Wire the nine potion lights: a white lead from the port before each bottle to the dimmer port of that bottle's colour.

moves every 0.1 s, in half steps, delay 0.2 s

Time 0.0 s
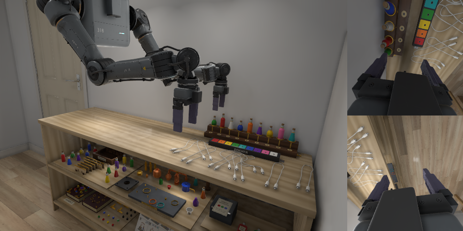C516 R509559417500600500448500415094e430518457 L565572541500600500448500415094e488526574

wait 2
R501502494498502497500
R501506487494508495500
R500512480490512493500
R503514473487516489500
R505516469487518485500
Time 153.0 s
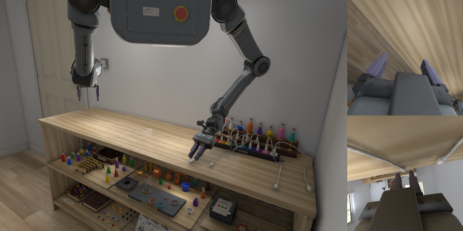C516 R523615469446557438575500434024e598509508 L371572568500600500598500521094e399526489

R502508499
hold
hold
R501502502502500499477
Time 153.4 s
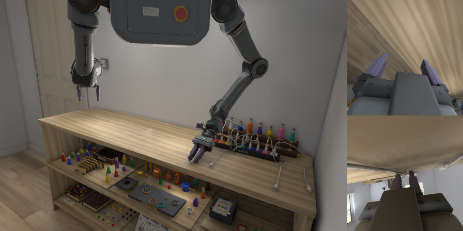C516 R523618469446557438575500434024e596510508 L371572568500600500598500521094e399526489

hold
hold
hold
hold
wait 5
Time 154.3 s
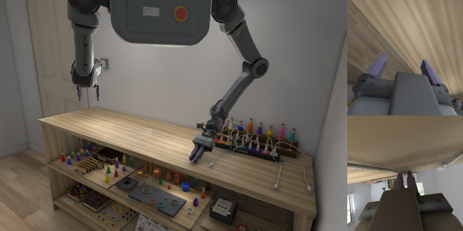C516 R524618468446557438575500434011e597510508 L371572568500600500598500521094e399526489

R505484507507500495500e516478506
R518450512519498489500e550444504
R544430517527496483500
R570432526527496483500
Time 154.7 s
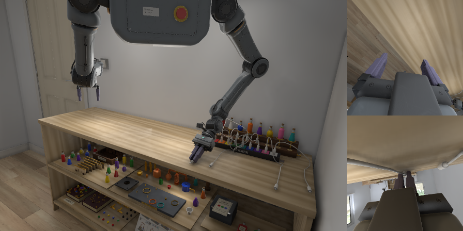C516 R524616469447559439575500434011e598509509 L371572568500600500598500521094e399525489

R585438533526496484500
R590442536524496483500
R590442536526494481500
R590442536527494483500
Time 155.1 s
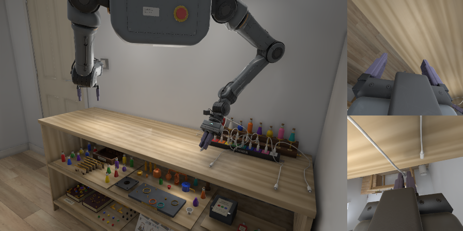C516 R538602475457577452577504437011e613489506 L371572568500600500598500521094e399525489

R592444535526496484500
R594448536526496481500
R597458539529496482500
R602470540529496482500
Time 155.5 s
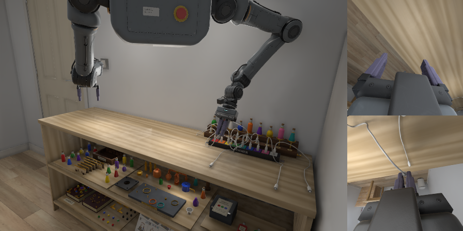C516 R558589483470590468580505441011e623466498 L371572568500600500598500521094e399525489

R608480541529496482500
R606486542529494482500e500442463
R609492542528494480500
R609494542529496482500
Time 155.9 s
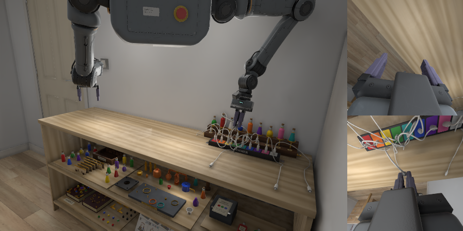C516 R581581491484598488583506445011e626447489 L371572568500600500598500521094e399525489

R609496542529496482500
R609498542530496481500
R602516540530496481500
R589542532532496479500
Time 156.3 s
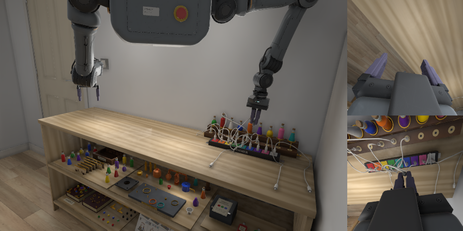C516 R605580501499600508586505449011e625438483 L371572568500600500598500521094e399525489

R567568525532496479500
R548584515531494478500
R527588507531494478500
R507584500532496479500
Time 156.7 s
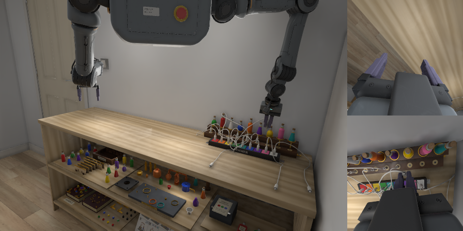C516 R625588508513594532588504453011e626447487 L371572568500600500598500521094e399525489

R495562496524498485500
R491532494513500493500
hold
hold
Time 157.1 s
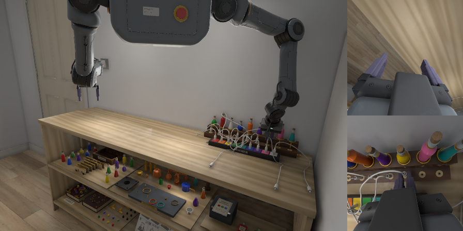C516 R628604509524582551590500457011e622475494 L371572568500600500598500521094e399525489

hold
R498510501
R498518501
R496520498
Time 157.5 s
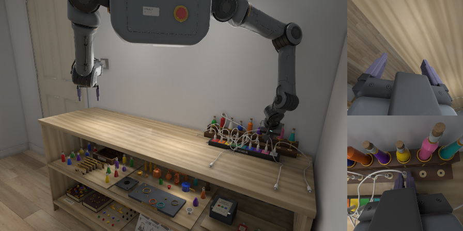C516 R628605508525581553590500457011e622478494 L371572568500600500598500521094e399525489

R496518498
R496518498498500501500
R495518496
R493520497
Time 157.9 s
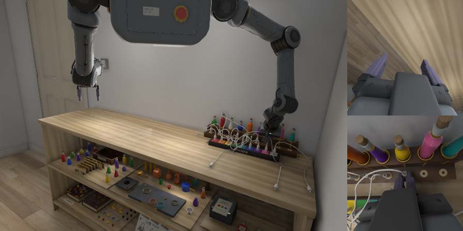C516 R628609508525581553590500457011e620481494 L371572568500600500598500521094e399525489

R493522497
R493520497
hold
R496508498
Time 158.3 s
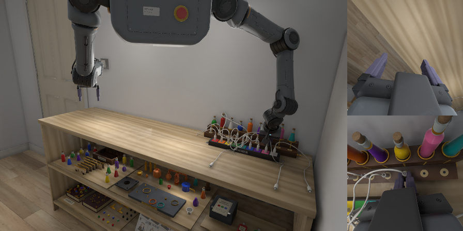C516 R628610508525581553590500457011e620483494 L371572568500600500598500521094e399525489

R498500501
hold
R498498501
hold
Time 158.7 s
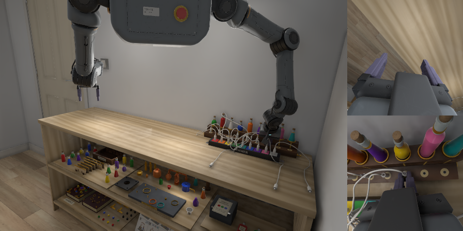C516 R628610508525581553590500457011e620482494 L371572568500600500598500521094e399525489

hold
R498500501500500500513
hold
hold
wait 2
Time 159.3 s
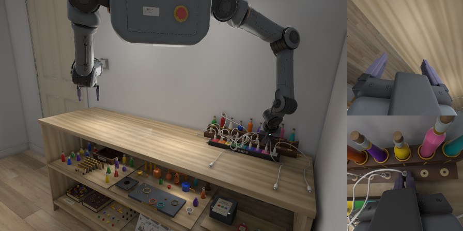C516 R628610508525582552590499457011e620482494 L371572568500600500598500521094e399525489

hold
R500488493493500505500
R494466482479502512500
R491446470470502517500
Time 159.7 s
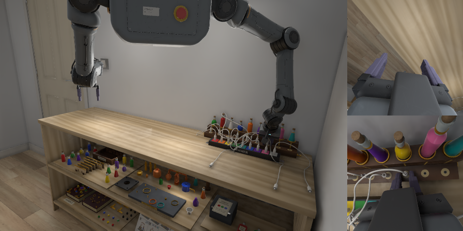C516 R627610508524582551590500457024e620482495 L371572568500600500598500521094e399525489

R487434458467502519500
R483432446467502519500
R482434441467502519500
R481446435465504520500
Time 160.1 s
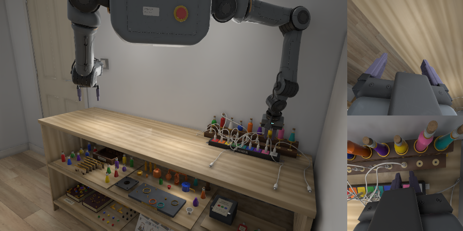C516 R625598501515594532589501455024e625462492 L371572568500600500598500521094e399525489

R478464428465504520500
R475486420467502519500
R474504415467502519500
R473514411467504519500
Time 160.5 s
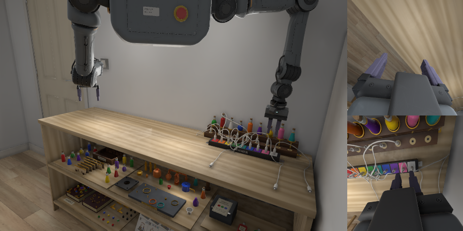C516 R621588486501600508588503453024e626444486 L371572568500600500598500521094e399525489

R473520411467504519500
R470522411467502519500
R471524412467502519500
R473526414467502519500
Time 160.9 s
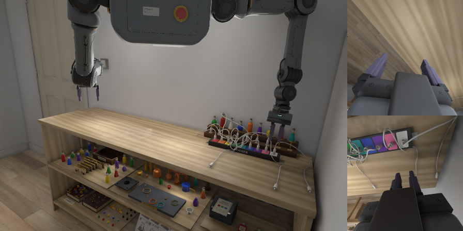C516 R614591467486598483586503450024e626447488 L371572568500600500598500521094e399525489

R473528414467502519500
R473532414467502519500
R474532415467504516500
R472534417467504516500
